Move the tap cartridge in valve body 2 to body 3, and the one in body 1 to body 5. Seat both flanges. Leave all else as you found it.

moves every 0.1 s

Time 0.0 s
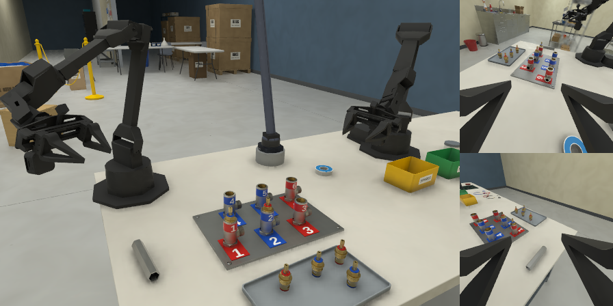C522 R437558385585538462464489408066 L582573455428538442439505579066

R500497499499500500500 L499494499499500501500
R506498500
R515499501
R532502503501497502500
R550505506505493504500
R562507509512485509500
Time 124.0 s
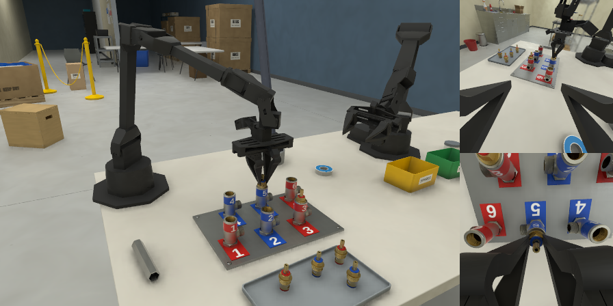C522 R520592425501600500411501454016 L582573455428538442439505579066

R502492499500505498500
R502492499500526498500
R502492499501550498500
R502492499501567498500
R502492499501572498500
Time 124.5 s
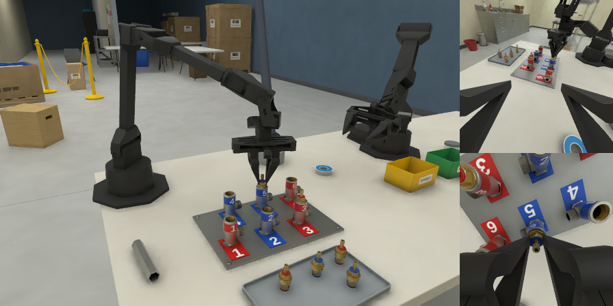C522 R520592425502600500401502487016 L582573455428538442439505579066

R502492499501573498500
R502491499501573498500
R501491499501573498500
R501492499502573498500
R501492499502573498500
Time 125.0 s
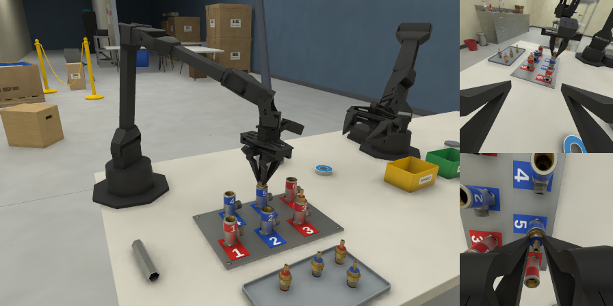C522 R521592425502600500452501588016 L582573455428538442439505579066

R500492499502573498500
R500492500502574498500
R500492500502574499500
R501492500502573499500
R501492500502573498500
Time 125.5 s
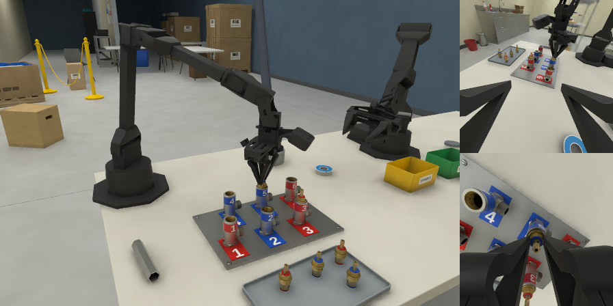C522 R521592425502600500556499583016 L582573455428538442439505579066

R501492501502573498500
R501492501502573498500
R501492501502573498500
R501492501502573498500
R501492501502573498500
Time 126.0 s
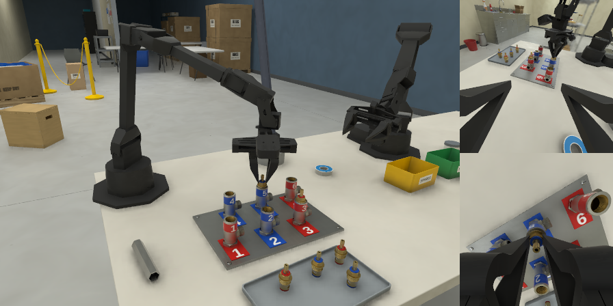C522 R520592425502600500599498489016 L582573455428538442439505579066

R502492501502573498500
R502492501502573498500
R503492501501573498500
R503492501501573497500
R503492501501567497500
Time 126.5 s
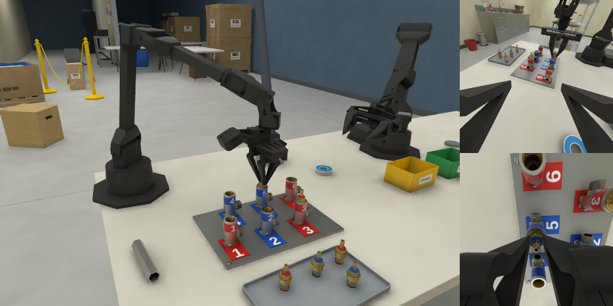C522 R520592425501600500536500407016 L582573455428538442439505579066

R503492501501546497500
R503492500500523497500
hold
hold
R503492500499501497512
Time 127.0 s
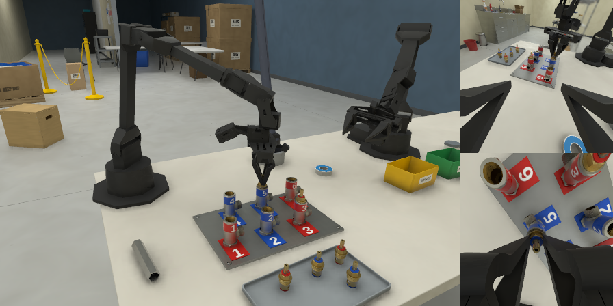C522 R520592425501600500497500400016 L582573455428538442439505579066

hold
hold
hold
R503492500499494497500
R503492500499473497500
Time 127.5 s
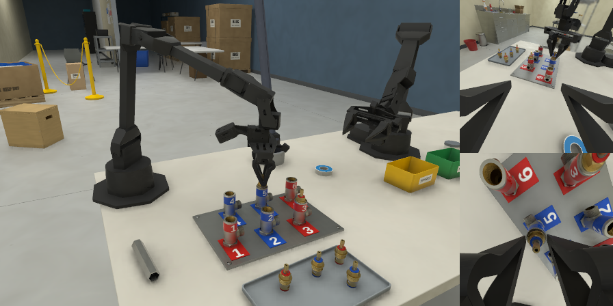C522 R520592425502600500496500400028 L582573455428538442439505579066

R503491500498450498500
R503491500498434498500
R503491500497429498500
R504491500497427497500
R504491500497427497500
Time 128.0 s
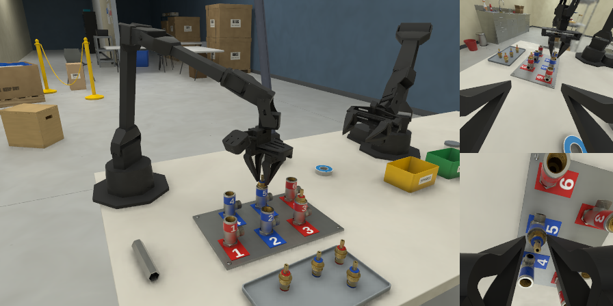C522 R520592425501600500576499435028 L582573455428538442439505579066

R504491500497427497500
R504491500497427497500
R504491500497427497500
R504491500497427497500
R504491500497427497500
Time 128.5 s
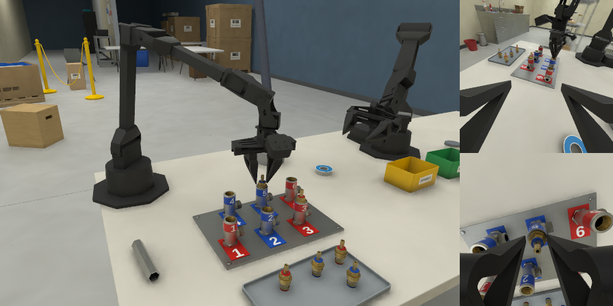C522 R520592425501600500593499537028 L582573455428538442439505579066

R504491500497427497500
R503491500497427497500
R503491500497427497500
R503491500497427498500
R503491500497427498500
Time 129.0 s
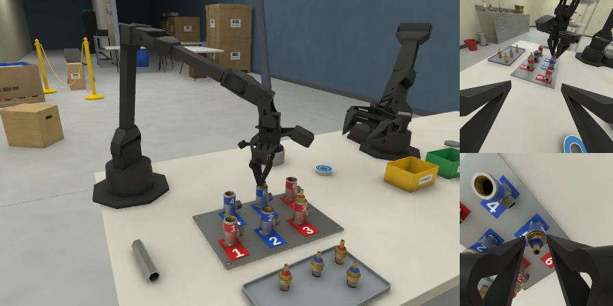C522 R520592425502600500511500599028 L582573455428538442439505579066

R503491500497427498500
R504491501498427498500
R503491500498427498500
R504491500498427497500
R504491500498427497500
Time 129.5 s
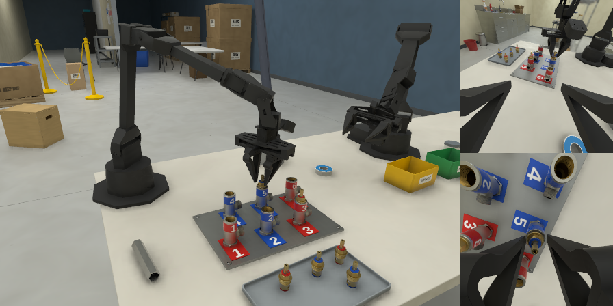C522 R520592425501600500416501555028 L582573455428538442439505579066

R504491500498427497500
R504491499497427497500
R504492499497433497500
R504492499498454497500
hold
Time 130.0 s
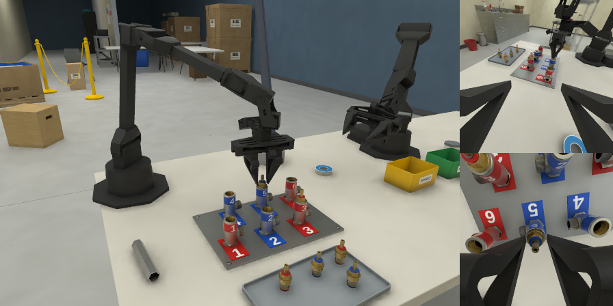C522 R520592425501600500407501465028 L582573455428538442439505579066

R504492500499493497500
hold
R504492500499499497472
hold
hold
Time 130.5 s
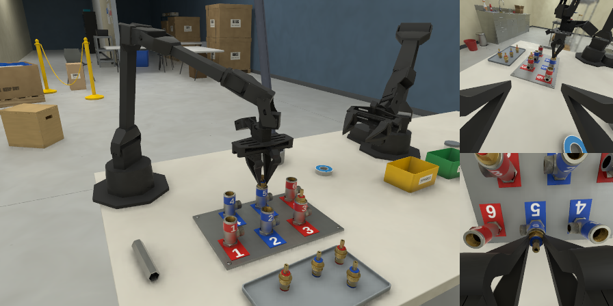C522 R520592425502600500411501454016 L582573455428538442439505579066

hold
R503492499499505497500
R503492499500526497500
R503492499501550497500
R503492499501566497500
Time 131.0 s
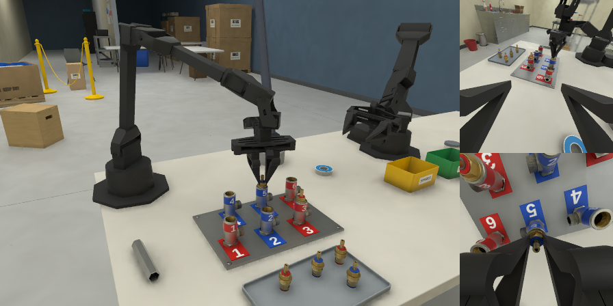C522 R520592425502600500401502487016 L582573455428538442439505579066

R503492499501572498500
R502492499501573498500
R502492499502573498500
R502492499502573498500
R502492499502573498500
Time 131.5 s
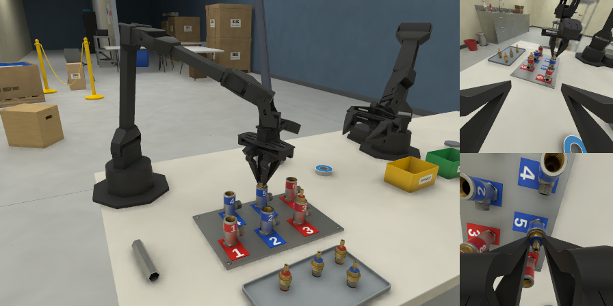C522 R521592425502600500434502575016 L582573455428538442439505579066

R502492499502574498500
R501492499502573498500
R501492499502573498500
R501492499502573498500
R501492500502574498500
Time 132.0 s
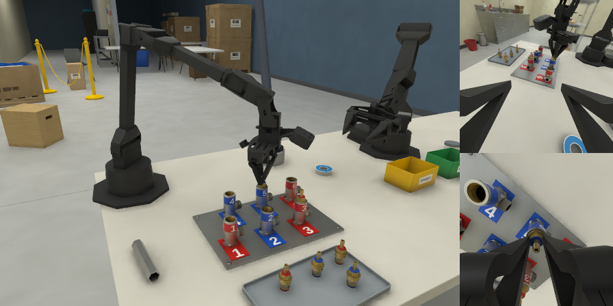C522 R521592425503600500535499594016 L582573455428538442439505579066

R502492500502574498500
R502492500502573498500
R502492500502573498500
R502492501502573498500
R503492501502573498500
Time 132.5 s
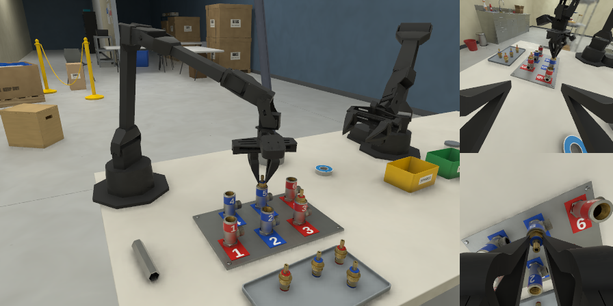C522 R521592425502600500600498500016 L582573455428538442439505579066

R503492501502573498500
R503492501502573497500
R504492501502573497500
R504492501502573497500
R504492501502573497500
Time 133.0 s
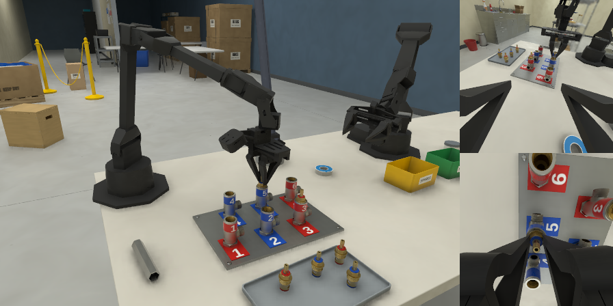C522 R520592425502600500546499411016 L582573455428538442439505579066

R504492500501567497500
R504492500501546497500
R505492500500523497500
hold
hold
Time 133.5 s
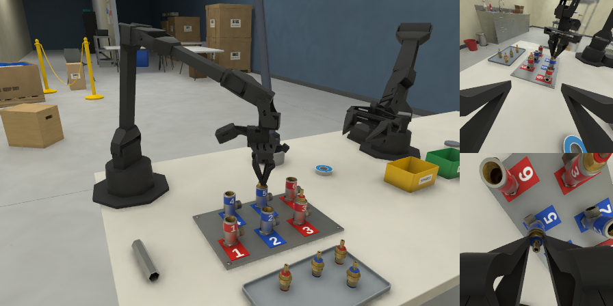C522 R520592425502600500497500400016 L582573455428538442439505579066

R505492500499501497512
hold
hold
hold
R504492499499494497500
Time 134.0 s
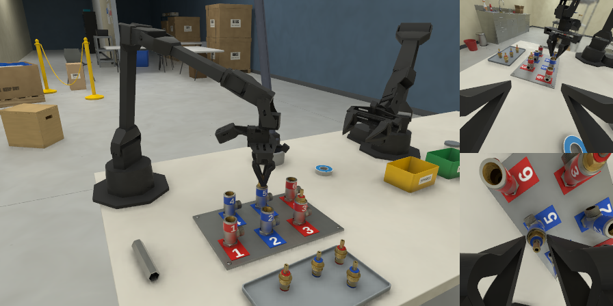C522 R520592425502600500496500400028 L582573455428538442439505579066

R504492499499474497500
R504492499498452497500
R504492499497437497500
R504492499497432497500
R504492499497431497500
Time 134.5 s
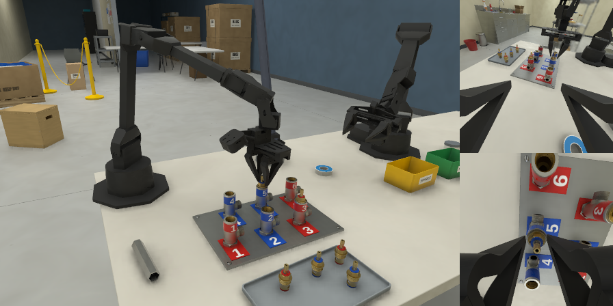C522 R520592425502600500566499425028 L582573455428538442439505579066

R503492499497430498500
R503492499497430498500
R503492500497430498500
R504492500497430498500
R504492500497430498500
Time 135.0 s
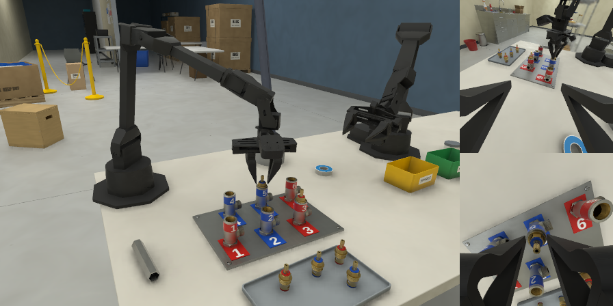C522 R520592425502600500598498519028 L582573455428538442439505579066

R504492500497430498500
R504492499497430498500
R504492499497430498500
R504492499497430498500
R504492499497430498500
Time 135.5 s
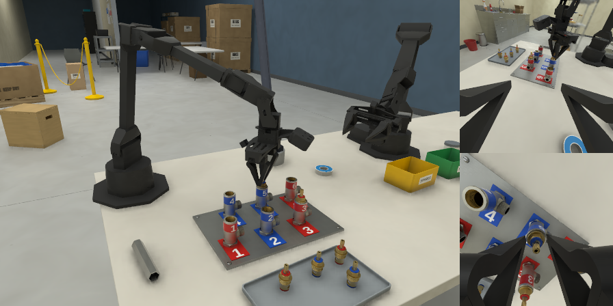C522 R520592425502600500532499595028 L582573455428538442439505579066

R504492499497430498500
R504492500497430498500
R504492500497430498500
R504492500497430498500
R503492500498435498500
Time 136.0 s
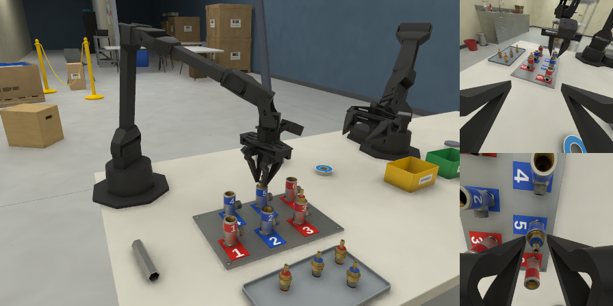C522 R520592425502600500435501576028 L582573455428538442439505579066

R503492500498455498500
hold
hold
R503492500500498497472
hold
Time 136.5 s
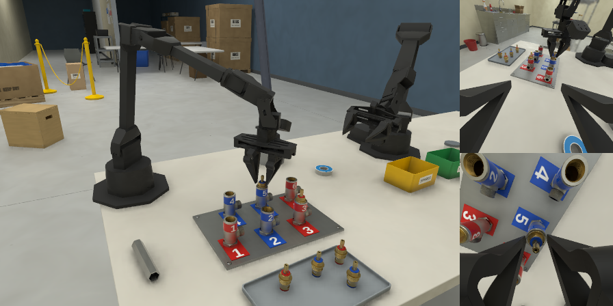C522 R521592425502600500416502554023 L582573455428538442439505579066

hold
hold
R503492499499500498500
R503492499500515498500
R503492499500537498500
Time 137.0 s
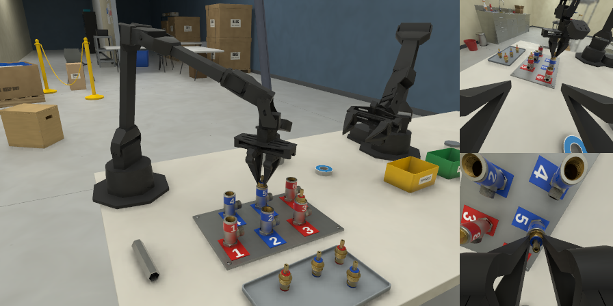C522 R521592425502600500417502556016 L582573455428538442439505579066

R503492499501558498500
R503492499501568498500
R503492499502570498500
R503492499502571498500
R503493499502571498500
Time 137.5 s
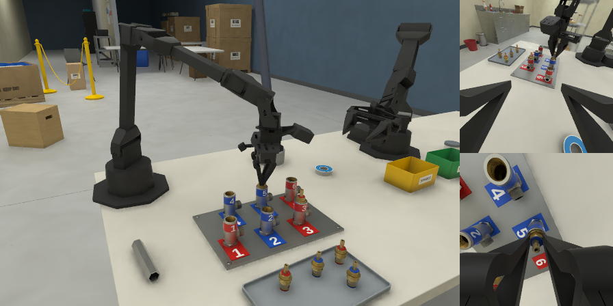C522 R521592425502600500507500600016 L582573455428538442439505579066

R503493500502571498500
R502493500502571498500
R502493500502571498500
R502493501502571498500
R502493501502571498500
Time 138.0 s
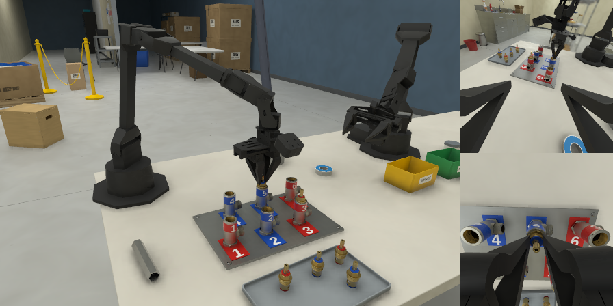C522 R521592425502600500590498543016 L582573455428538442439505579066

R503493501502570498500
R503493501502570498500
R503493501502570498500
R503493501502571498500
R503493501501565498500
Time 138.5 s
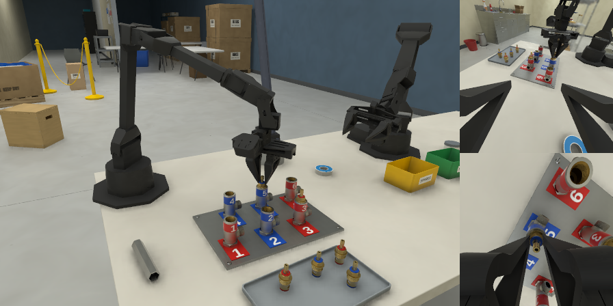C522 R520592425502600500582498443016 L582573455428538442439505579066

R504493501501555497500
R504493501501542497500
R504493501500532497500
R504493501500522497500
R504493501500513497500
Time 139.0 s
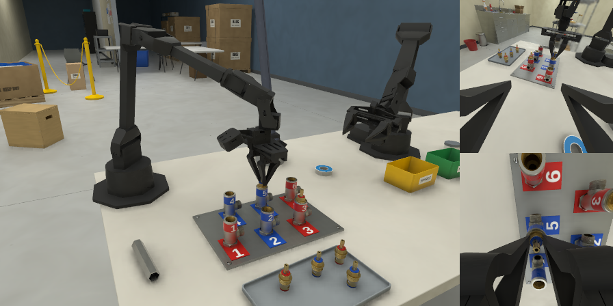C522 R520592425502600500544499410016 L582573455428538442439505579066

hold
hold
R504493500500505497512
hold
hold
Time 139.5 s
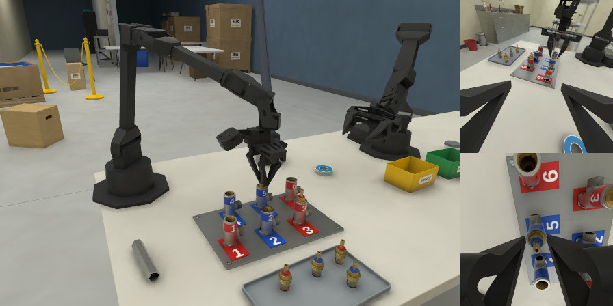C522 R521592425502600500540499408028 L582573455428538442439505579066

R503493500499501498500
R503492500
R503485500
R503476501499500497500
R503461501499500495500
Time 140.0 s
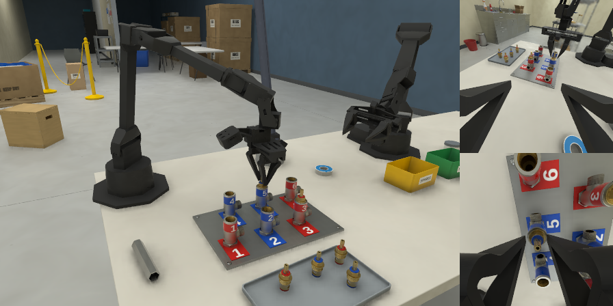C522 R520591425501600500539500408028 L582573455428538442439505579066

R503448500497500490538
R500440501494500480500
R496438502491499470500
R487442504489499461500
R480450506488499458500
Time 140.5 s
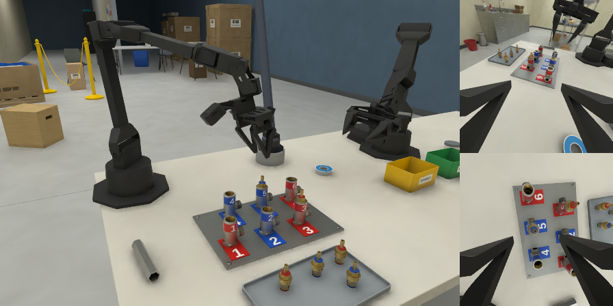C522 R518571426531595492537480409064 L582573455428538442439505579066

R475459507490500461500
R474468506491500468500
R478476506494500477500
R483483505496500484500
R490488503
